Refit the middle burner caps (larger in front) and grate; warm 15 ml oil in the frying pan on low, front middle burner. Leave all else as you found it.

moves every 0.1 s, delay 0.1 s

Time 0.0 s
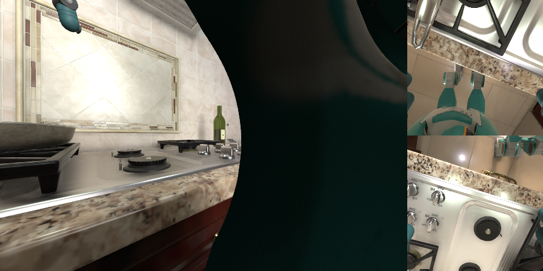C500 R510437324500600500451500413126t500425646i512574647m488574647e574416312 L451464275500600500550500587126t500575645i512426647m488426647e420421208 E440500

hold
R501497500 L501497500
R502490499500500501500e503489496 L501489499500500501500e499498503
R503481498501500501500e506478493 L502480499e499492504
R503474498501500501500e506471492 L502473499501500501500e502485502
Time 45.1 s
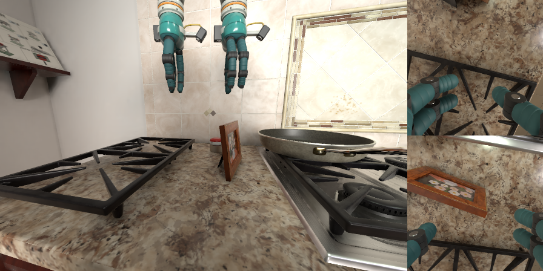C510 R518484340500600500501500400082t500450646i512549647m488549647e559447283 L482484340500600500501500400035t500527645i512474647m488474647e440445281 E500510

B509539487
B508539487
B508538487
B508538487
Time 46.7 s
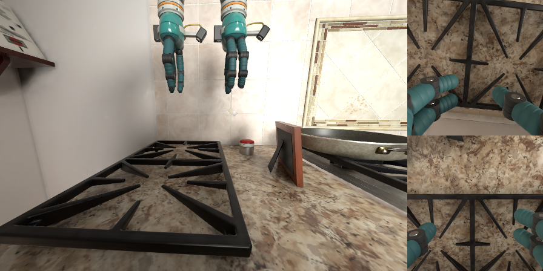C510 R518484340500600500501500400082t500450646i512549647m488549647e559447283 L482484340500600500501500400035t500527645i512474647m488474647e440445281 E500510

B505524492
B505523492
B505522493
B504520493
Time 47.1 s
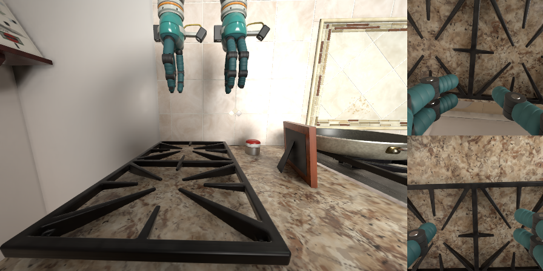C510 R518484340500600500501500400082t500450646i512549647m488549647e559447283 L482484340500600500501500400035t500527645i512474647m488474647e440445281 E500510

B504518493
B504517494
B503516495
B503514495
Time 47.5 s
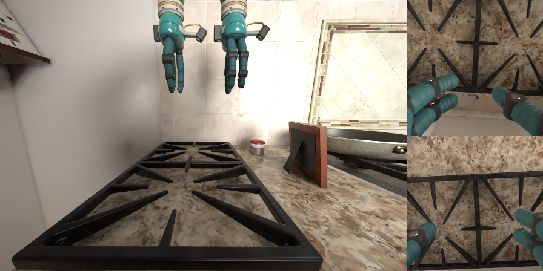C510 R518484340500600500501500400082t500450646i512549647m488549647e559447283 L482484340500600500501500400035t500527645i512474647m488474647e440445281 E500510

B503513496
B502511496
B502509497
B501507497
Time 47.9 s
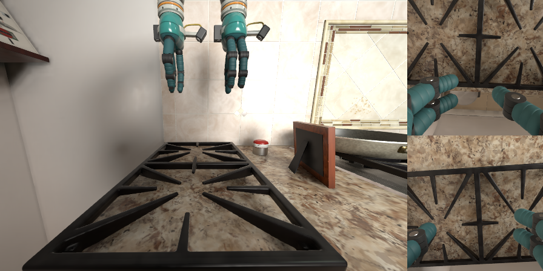C510 R518484340500600500501500400082t500450646i512549647m488549647e559447283 L482484340500600500501500400035t500527645i512474647m488474647e440445282 E500510

B501506498
B501504499
B501503499
hold
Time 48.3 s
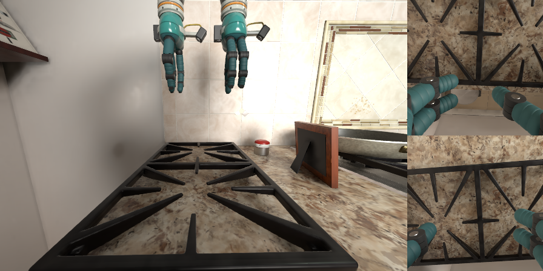C510 R518484340500600500501500400082t500450646i512549647m488549647e559447283 L482484340500600500501500400035t500527645i512474647m488474647e440445281 E500510

hold
hold
R499511499t500506500i500495500m500495500 L500511499
R498524499t500513500i500488500m500488500 L499524498
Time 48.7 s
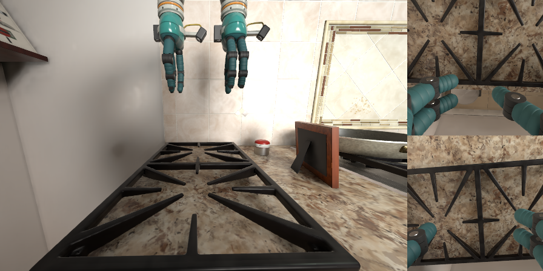C510 R518485340500600500501500400080t500451646i512548647m488548647e560448283 L482486340500600500500500400035t500527645i512474647m488474647e439446282 E500510

R497537499500499500500i500488500m500488500 L498537498
R496543498i500488500m500488500 L498543498500499500500
R496547497t500509500i500488500m500488500 L498547497
R496547497t500511500i500489500m500489500 L499547496500499500500
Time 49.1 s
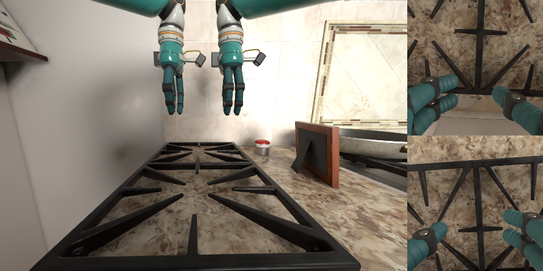C510 R516504339500600500502500400053t500463646i512534647m488534647e566458285 L482504339500600500501500400035t500527645i512474647m488474647e432454284 E500510

R495547496500499500500t500506499i500496499m500496499 L499547496
R496545497t500502500i500497500m500497500 L498546497
R497534498t500504499i500496499m500497499 L498536498
R499521499t500513497i500490498m500490498 L499523499
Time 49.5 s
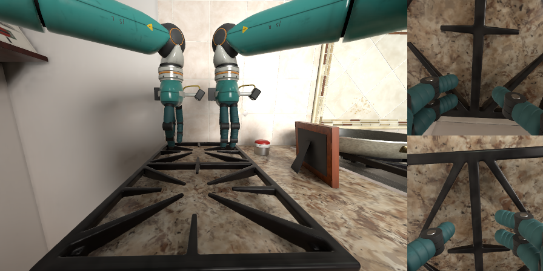C510 R514521338501600500502500400041t500470645i512528646m488528646e568466286 L481521337500600500502500400035t500527645i512474647m488474647e428462284 E500510

R500509500t500503500i500498500m500498500 L500511499500499500500
Rt500508498i500494499m500493499
R500501500t500495501i500504501m500503501
Rt500496501i500503501m500503501
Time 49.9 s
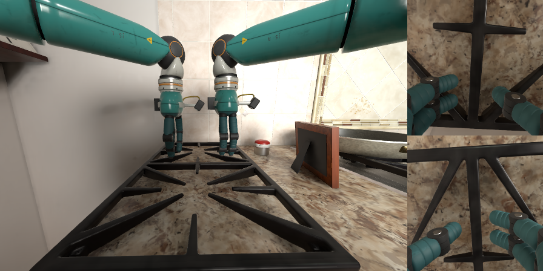C510 R514525338500600500502500400026t500478644i512522646m488522646e568469286 L481526337500600500503500400035t500527645i512474647m488474647e427465285 E500510

hold
hold
R500505500t500501500i500499500m500499500 L500505500t500498500i500502500m500502500
R500511500t500507499i500494499m500494499 L500511500t500492498i500506498m500506498
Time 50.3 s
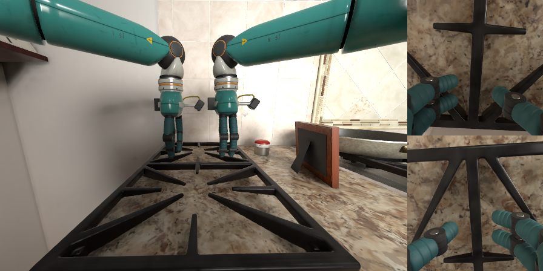C510 R514525338500600500502500400035t500473645i512525647m488525647e568469286 L481526337500600500503500400035t500527645i512474647m488474647e427465285 E500510

R500517499t500502500i500498500m500498500 L501517500500501500500t500498500i500502500m500502500
R500519499t500508498i500493498m500493498 L500520501t500492498i500507499m500507499
R501522500t500499501i500501501m500501501 L500522500t500499500i500501500m500501500
R500521500t500498501 L500521500t500502501i500499501m500499501
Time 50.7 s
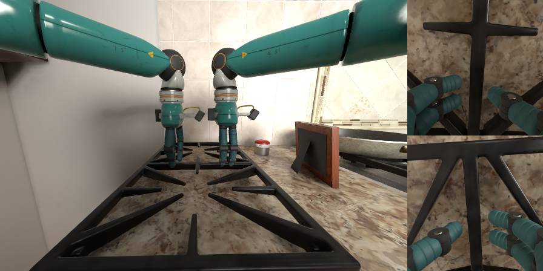C510 R514534337500600500502500400023t500480644i512520646m488520646e569474286 L481535337500600500502500400023t500520644i512480646m488480646e427470285 E500510

R500517499i500503501m500503501 L500518500i500497501m500497501
R500514499 L500513500
L500507500
R501502500
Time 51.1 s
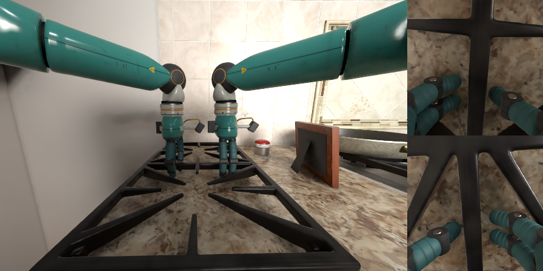C510 R514540337500600500502500400029t500476646i512523647m488523647e569476286 L481540337500600500502500400029t500523645i512478647m488477647e428473285 E500510

hold
hold
Rt500504500i500496500m500496500 Lt500496500i500504500m500504500
Rt500505500i500495500m500495500 Lt500495500i500505500m500505500
Rt500505500i500495500m500495500 Li500505500m500505500
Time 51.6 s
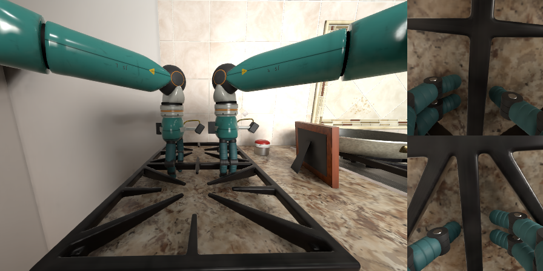C510 R515540337500600500502500400026t500478646i512522647m488521647e569477286 L481541337500600500502500400026t500522645i512479647m488479647e428473285 E500510

Rt500505500i500495500m500495500 Lt500495500i500505500m500505500
Rt500505500i500495500m500495500 Lt500495500i500505500m500505500
Rt500505500i500495500m500495500 Lt500495500i500505500m500505500
Rt500505500i500495500m500495500 Lt500495500i500505500m500505500
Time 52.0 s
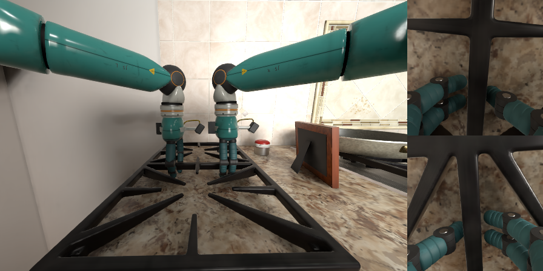C510 R515540337500600500502500400014t500484646i512516647m488516647e569477286 L481541337500600500502500400014t500516645i512485647m488485647e428473285 E500510

Rt500505500i500495500m500495500 Lt500495500i500505500m500505500
Rt500501500i500495500m500495500 Lt500495500i500505500m500505500
Rt500499500i500495500m500495500 Lt500495500i500506500m500505500
Ri500495500m500495500 Lt500501500i500506500m500505500
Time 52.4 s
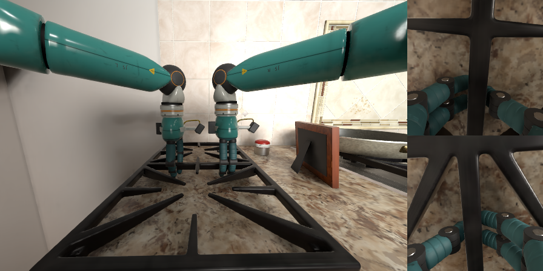C510 R515540337500600500502500400006t500487646i512511647m488511647e569477286 L481541337500600500502500400005t500511646i512490647m488490647e428473285 E500510

Rt500502500i500497500m500497500 L500500500t500498499i500501499m500501499
Rt500508497i500496498m500496498 Lt500493497i500504498m500504498
Rt500516493i500491495m500491495 Lt500485493i500508495m500509495
Rt500523488i500485492m500485492 Lt500478488i500514493m500514493
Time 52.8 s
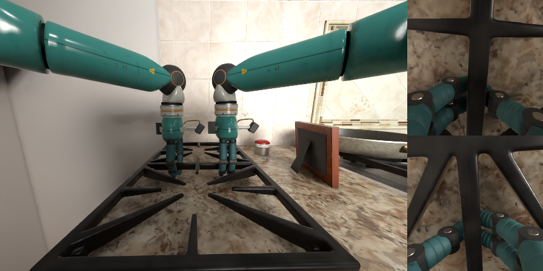C510 R515540337500600500502500400002t500487646i512507647m488507647e569477286 L481541337500600500502500400000t500510645i512494646m488494646e428473285 E500510

Rt500522488i500485492m500485492 Lt500479488i500514493m500513493
Lm500512494
Rt500519490 L500496502
R499494499 L500494502
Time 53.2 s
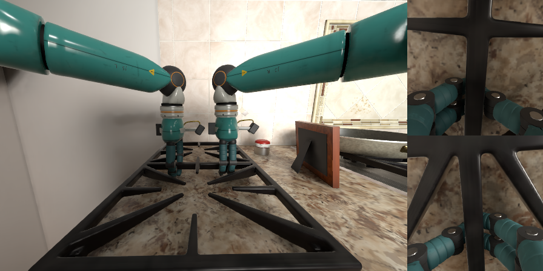C511 R515541337500600500502500400000t500492644i512503645m488503644e569477286 L481541336500600499502499400000t500506644i512498644m488498644e427474285 E500510

R499491499 L500491502
R499487498 L500487502
R499481498 L500481501
R499469498 L501469500
R500459499 L501459498
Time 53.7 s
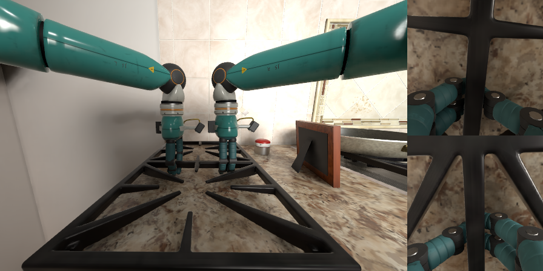C511 R515539336501600499502499400000t500492644i512505645m488504645e569476286 L481539337500600499502499400000t500505644i512498645m488497645e427472285 E500510

R500449499 L501450498
R499450498500499501500 L500452498
R499455498 L500456499
R499460497 L501460498
